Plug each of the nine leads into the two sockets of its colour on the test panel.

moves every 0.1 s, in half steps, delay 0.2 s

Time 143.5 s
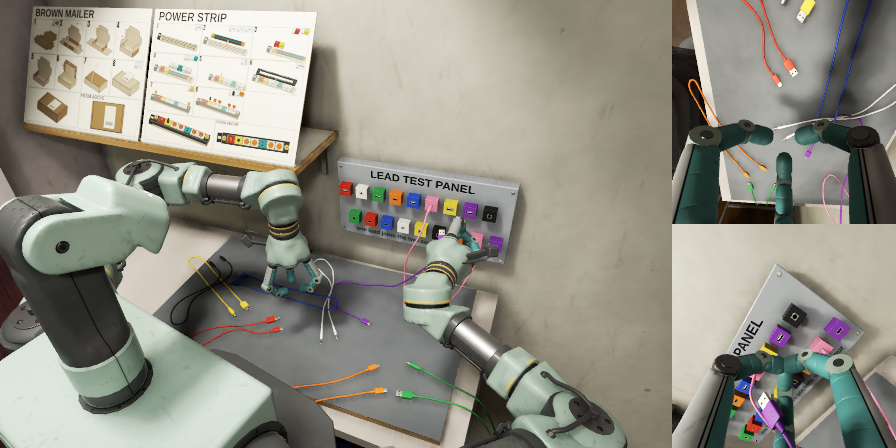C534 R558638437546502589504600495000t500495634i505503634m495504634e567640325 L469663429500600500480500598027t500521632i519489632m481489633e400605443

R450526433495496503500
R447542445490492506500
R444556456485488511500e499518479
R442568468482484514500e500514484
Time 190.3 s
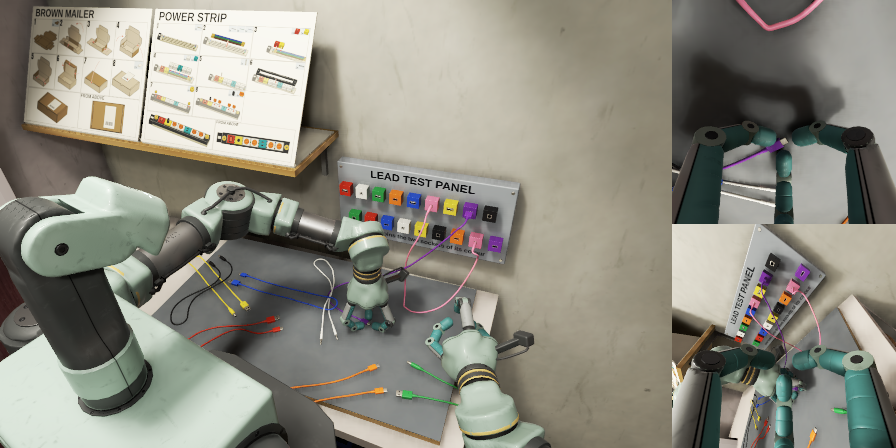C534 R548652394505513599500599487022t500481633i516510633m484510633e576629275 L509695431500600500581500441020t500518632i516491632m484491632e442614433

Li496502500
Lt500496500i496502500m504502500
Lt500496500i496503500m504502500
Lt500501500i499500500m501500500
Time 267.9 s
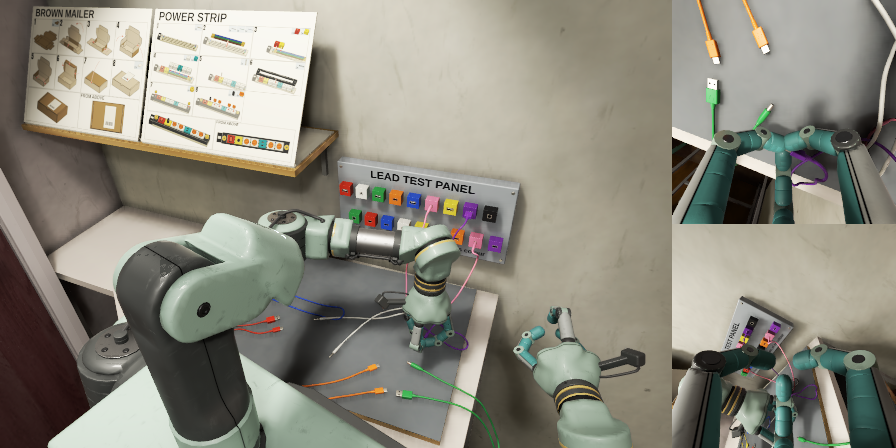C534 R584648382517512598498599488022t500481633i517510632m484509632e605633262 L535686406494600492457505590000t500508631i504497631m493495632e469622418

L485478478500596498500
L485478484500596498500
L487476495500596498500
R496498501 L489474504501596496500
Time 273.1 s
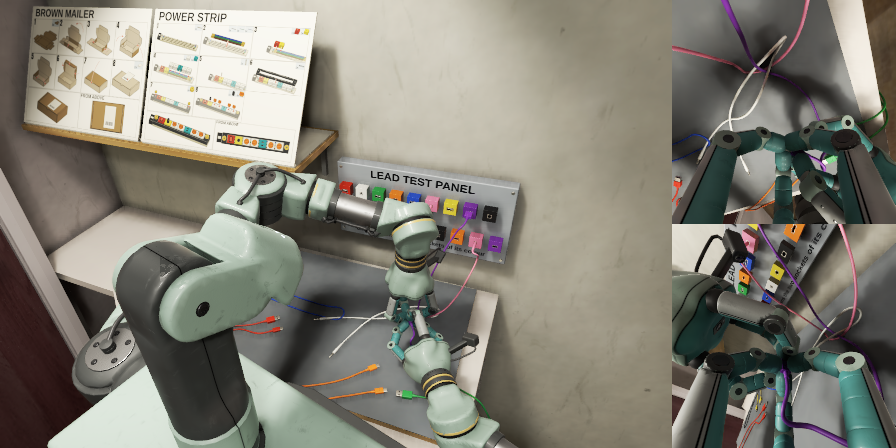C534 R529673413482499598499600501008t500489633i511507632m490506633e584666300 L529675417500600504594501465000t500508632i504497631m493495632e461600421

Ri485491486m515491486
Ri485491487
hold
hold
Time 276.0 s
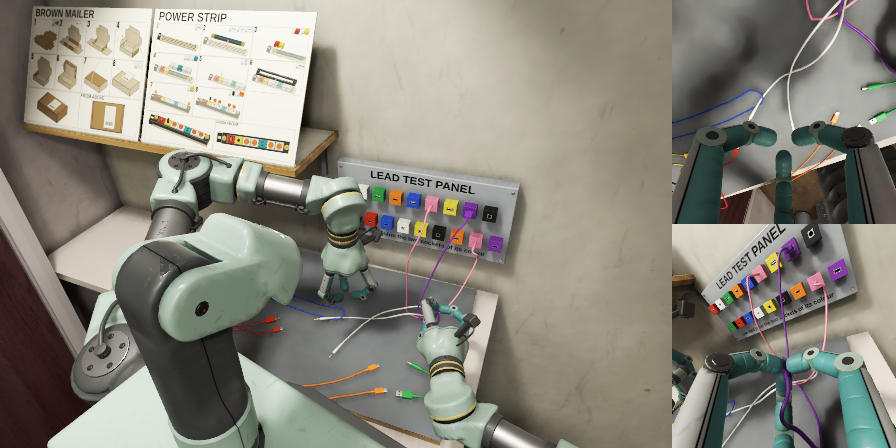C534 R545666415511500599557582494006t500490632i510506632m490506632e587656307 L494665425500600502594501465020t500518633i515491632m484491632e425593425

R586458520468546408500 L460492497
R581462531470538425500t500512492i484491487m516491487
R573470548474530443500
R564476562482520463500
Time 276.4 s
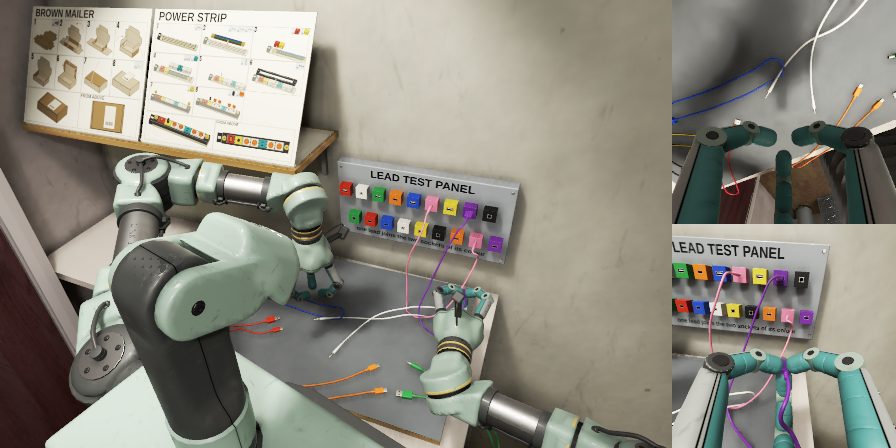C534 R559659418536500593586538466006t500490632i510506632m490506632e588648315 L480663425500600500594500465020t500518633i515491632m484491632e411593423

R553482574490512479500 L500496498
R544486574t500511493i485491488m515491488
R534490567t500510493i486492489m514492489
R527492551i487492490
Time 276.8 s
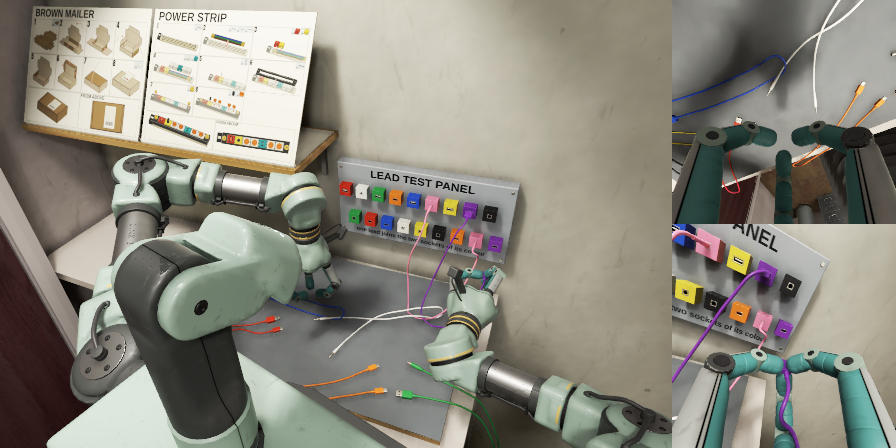C534 R570656427549499587587510451006t500490632i510506632m490506632e586640323 L479663425499600500594500465020t500518633i515491632m484491632e410593423

R517494533t500509494i488492491m512493490
R510496517t500508495i489493492m511493492
Rt500507495i490493492
Ri491494493m510494493
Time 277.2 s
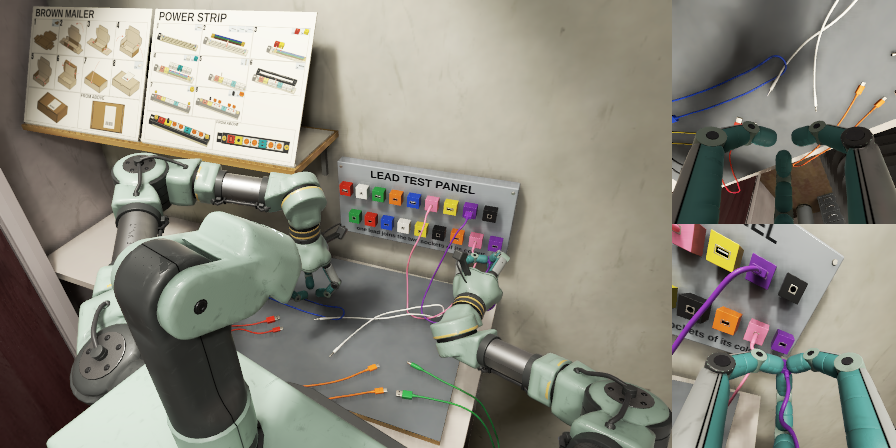C534 R575655436550499587587508451006t500491632i510506632m490506633e583637328 L479663425499600500594500465020t500518633i515491632m484491632e410593423

Rt500506496
Ri492495494m509495494
Rm508495494
Rt500505497i493495495
Rm507496495
Ri493496495
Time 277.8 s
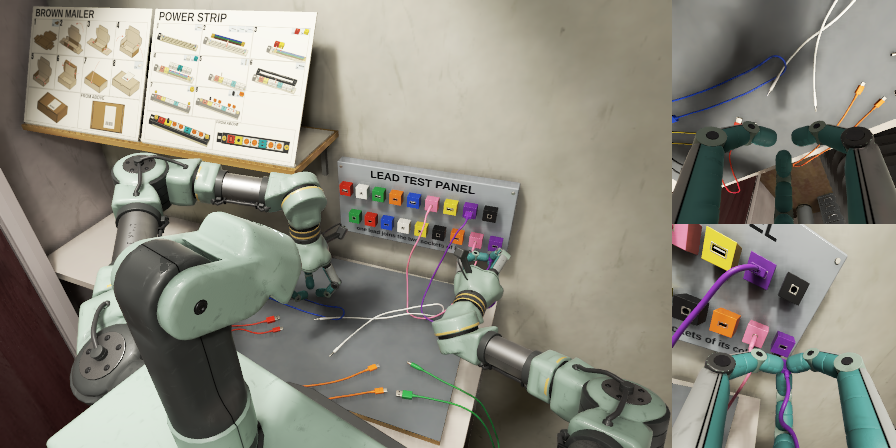C534 R576655438549499587587509451006t500490632i510506633m490506633e583636329 L479663425499600500594500465020t500518633i515491632m484491632e410593423

R503498495i494496495 L501496496
hold
hold
Rt500504497
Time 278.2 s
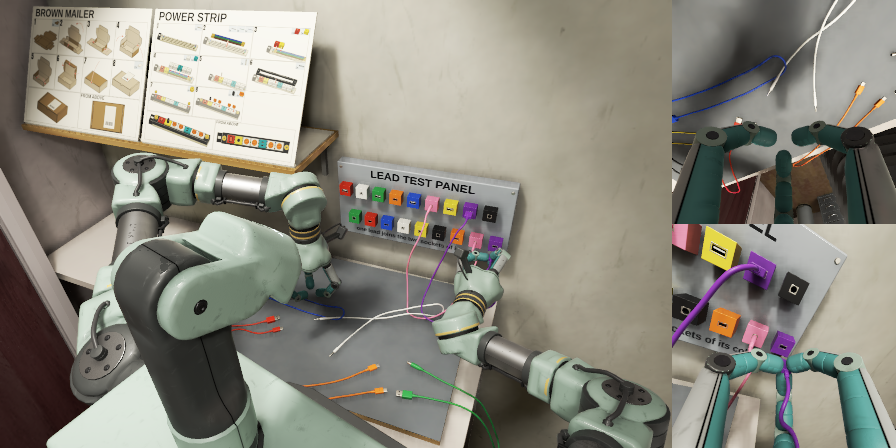C534 R576655438549499587587509451006t500490632i510506633m490506633e583636329 L479663425499600500594500465020t500518633i515491632m484491632e410593423

hold
R499496498i494496496
hold
R501496502497502497500t500505497i493496495
R506496510495504495500
R510496521492506492500
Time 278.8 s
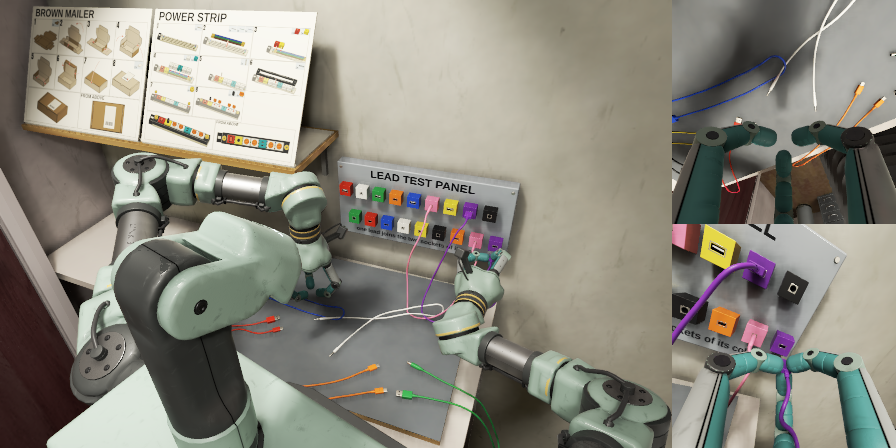C534 R576655438549499587587509451006t500490632i510506633m490506633e583636328 L479663425499600500594500465020t500518633i515491632m484491632e410593423

R512496527490508491500
R512496527492508492500
R513496525
R513496522
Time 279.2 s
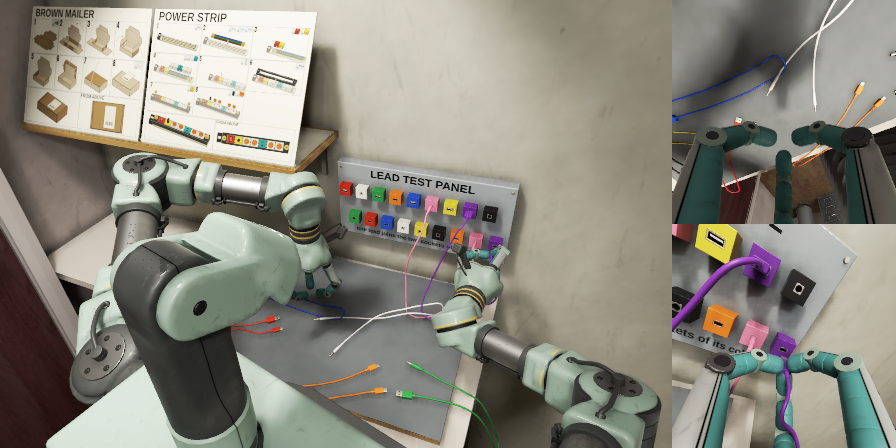C534 R577655441552501585585503448006t500491632i510506633m490506633e581635331 L479663425500600500594500465020t500518633i515491632m484491632e410593423

R517498522498504500500t500501500i494497496m507497496
R523498526t500499502i495498497m506498497
R524498530m505498497
R525498533t500497503i496499498m504499498
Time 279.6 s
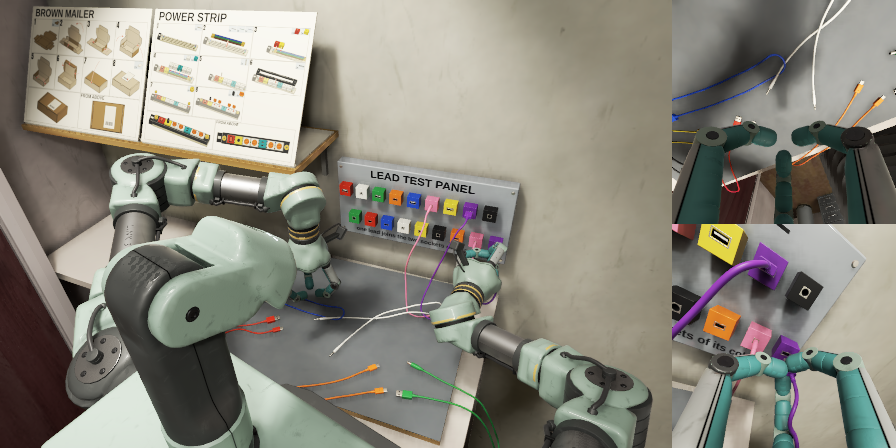C534 R577655442552502585585500448001t500496628i510505633m490504633e579634333 L479663424500600500594500465020t500518633i515491632m484491632e410593423

R527498533i497499498
Rt500496504i497499499
Rm503499499
Rt500495504i498499499
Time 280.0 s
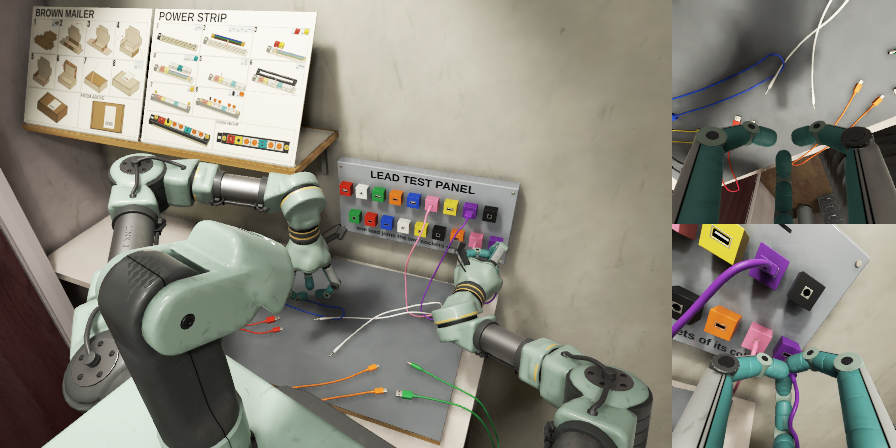C534 R577655443550502586586500450001t500497628i510506633m490505633e579634333 L479663424500600500594500465020t500518633i515491632m484491632e411593423

R526496531
Rt500495504
R514496528
hold
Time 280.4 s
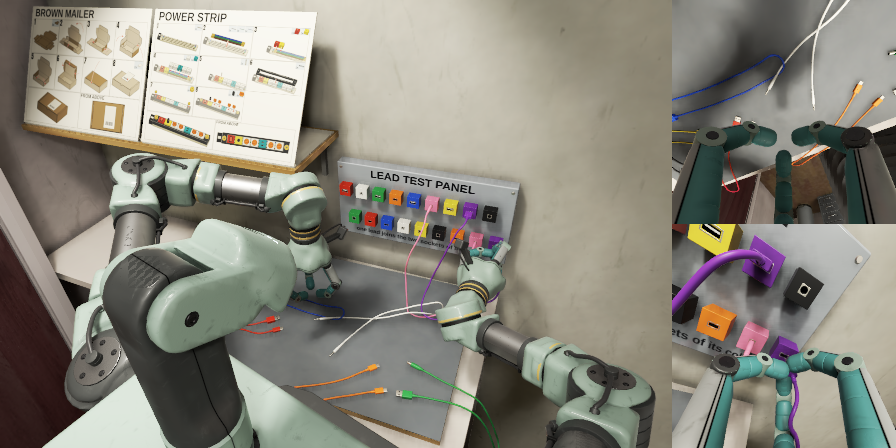C534 R579655443550502587587500450002t500497628i510506633m490506633e579633333 L479663424499600500594501465020t500518633i515491632m484491632e411593423

hold
R511496523
R510496519m502499499
R506496512
R501496504
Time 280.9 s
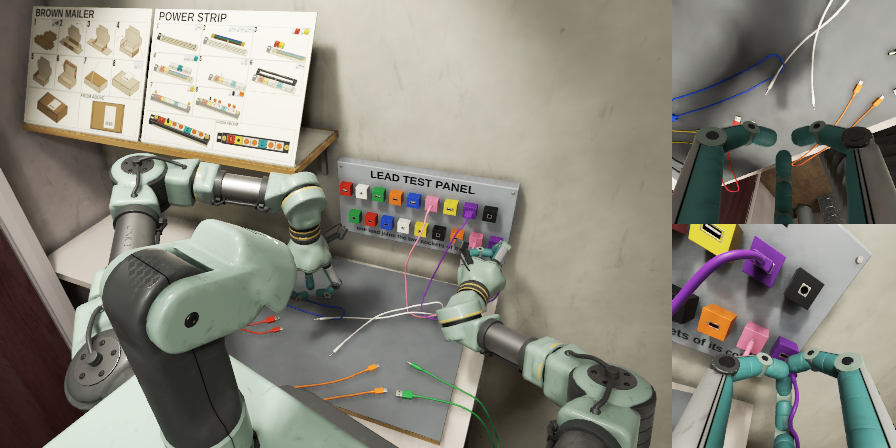C534 R579655443550502587587500450002t500497628i510506633m490506633e580633333 L479663424499600500594501465020t500518633i515491632m484491632e411593423

R499496498
R496496493
R491496488
R490496481t500494503i498499500
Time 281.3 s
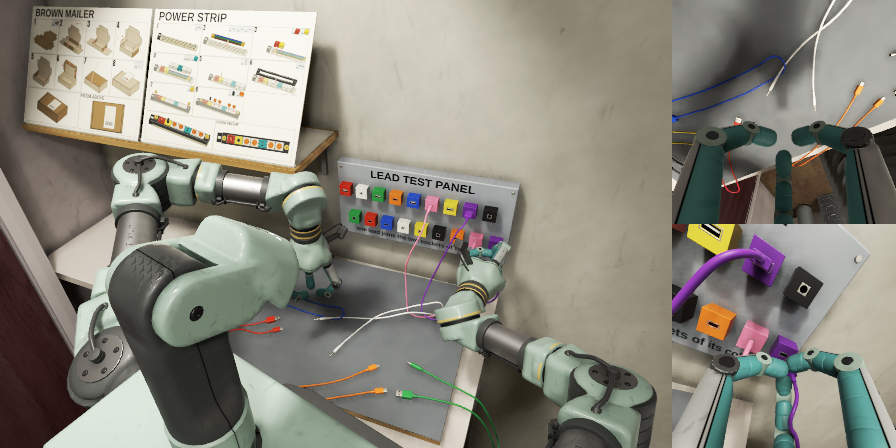C534 R579655443551502586586500449002t500496629i510506633m490505633e580633333 L479663425499600500594500465020t500518633i515491632m484491632e411593423

R485496474t500494503
R482496469t500494503
R482496469t500495503i498499499m503499499
R487496475i497499499
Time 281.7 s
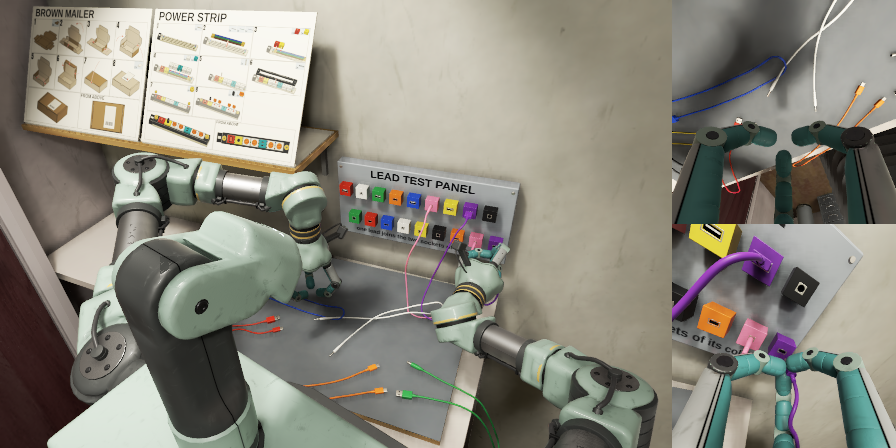C534 R578655441553502585585500447004t500493631i510505633m490505633e580635332 L479663425499600500594500465020t500518633i515491632m484491632e410593423

R494496482t500500501
Rt500502499m503500498
Ri497499498m504500498
Ri496499498
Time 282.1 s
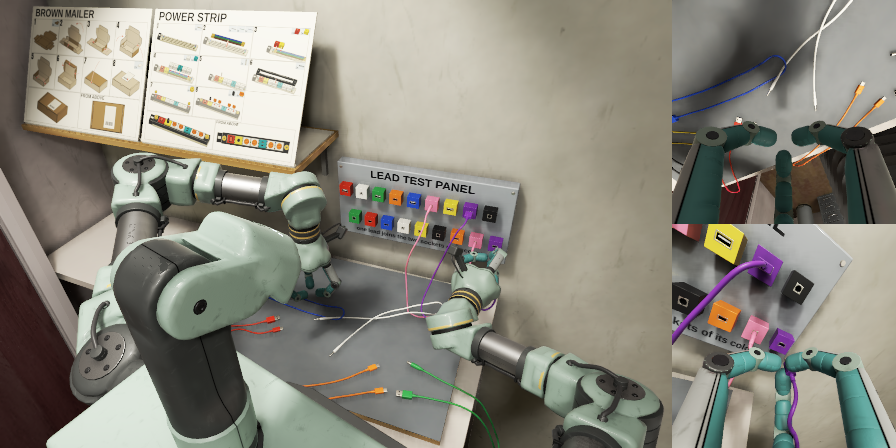C534 R575655437554502584584500446007t500488634i510505634m490505634e581636330 L479663425500600500594500465020t500518633i515491632m484491632e410593423

hold
Rm505500498
Ri496499497
Rm505500497
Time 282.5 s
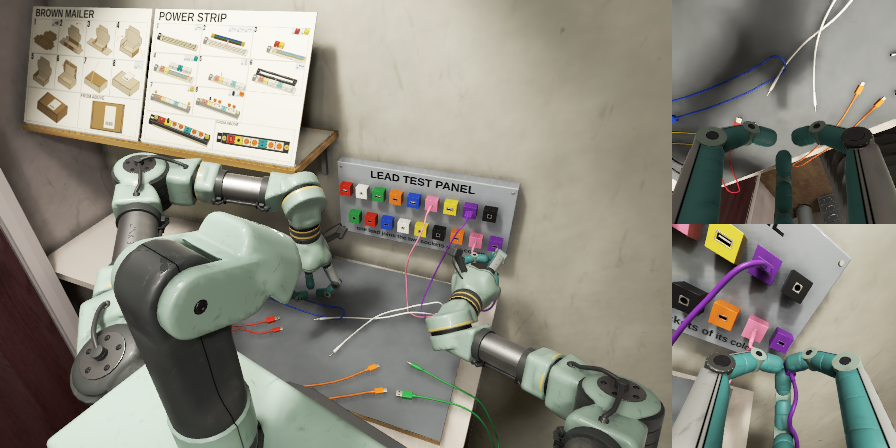C534 R575655437554502584584500446005t500490633i510505634m490505633e582636330 L479663425499600500594500465020t500518633i515491632m484491632e410593423

Ri495500497
Ri495500497m506500497
Rm506500497
hold
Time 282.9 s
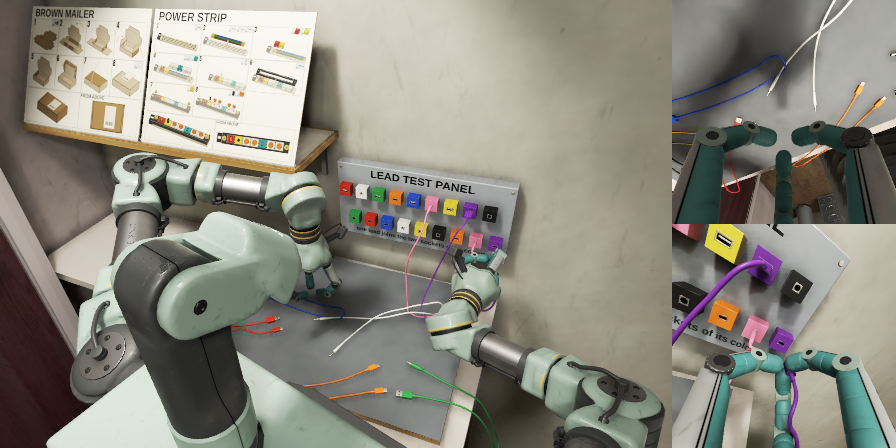C534 R575655436554502584584500446005t500490633i510505633m490505633e582636330 L479663425499600500594500465020t500518633i515491632m484491632e410593423

Ri494500496m506500496
hold
Rm507500496
Ri493500496
hold
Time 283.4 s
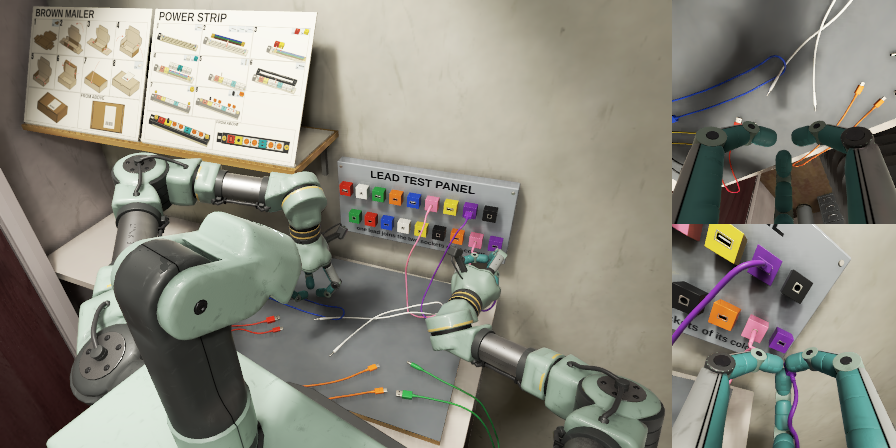C534 R575655437554502584584500446005t500490633i510505633m490505633e582636330 L479663425499600500594500465020t500518633i515491632m484491632e410593423

hold
R499496496504502507500i492499496m508500496
R496496493509506514500
R490496490516510530500
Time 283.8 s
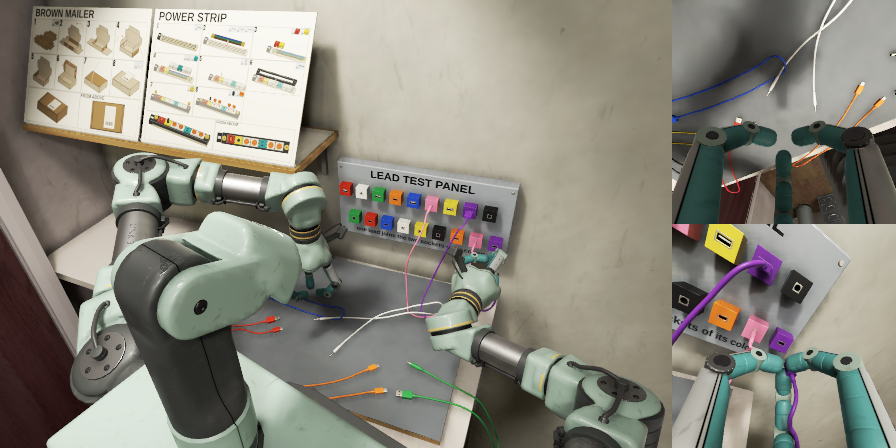C534 R575655437554502584584500446006t500490633i510505633m490505633e582636330 L479663425499600500594500465020t500518633i515491632m484491632e410593423

R487494487521512542500
R487492485527512553500i491499495m509500495e484534500
R490492483529510560500
R493492484530506564500
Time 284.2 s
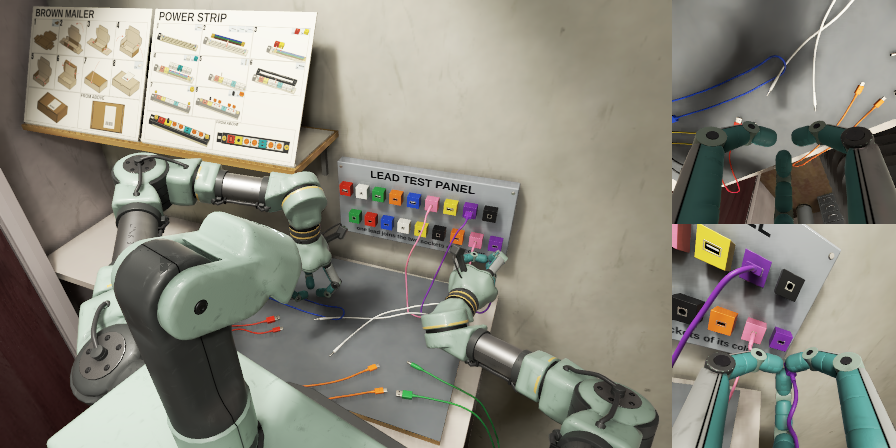C534 R575655436556503582582511444006t500490633i510505633m490505633e580640330 L479663425499600500594500465020t500518633i515491632m484491632e410593423

R496492483530502564500
R498494483532500567500i490499495
R498492483532500567500
R499494485532500567500i490499494m510499494
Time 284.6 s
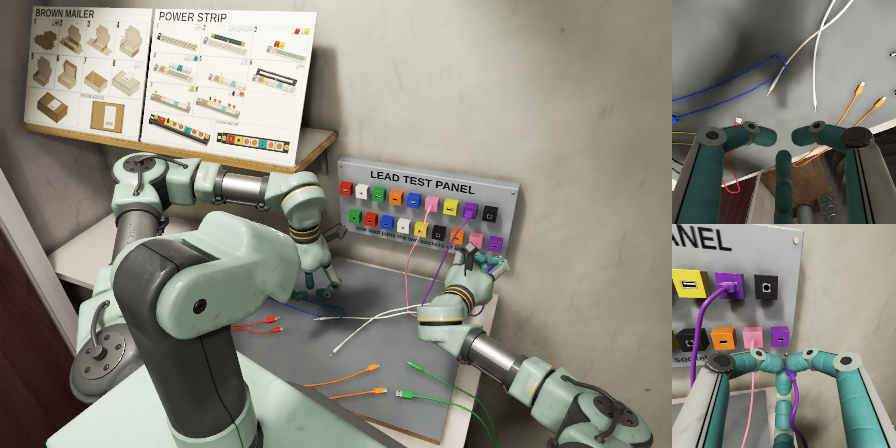C534 R573654434558511581568549445006t500490633i510505633m490505633e579645328 L479663425500600500594500465020t500518633i515491632m484491632e410593423

R501494488532500565500
R504494491532500565500i489499494
R504494493532500567500
R504494493532500567500i489498493
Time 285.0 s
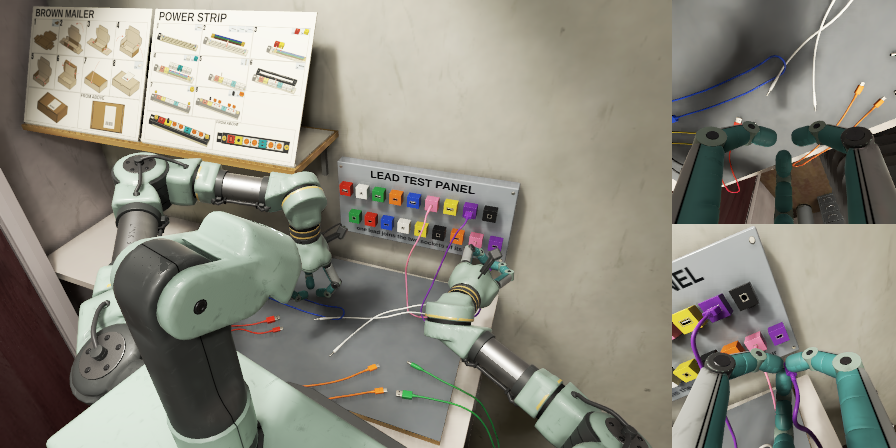C534 R572654432553517583544578456006t500490633i510505633m490505633e580650324 L479663425499600500594500465020t500518633i515491632m484491632e410593423

R504496493532500567500m511498493
R504496493532500567500
R505496495532500565500i488499493
R505498495532500567500
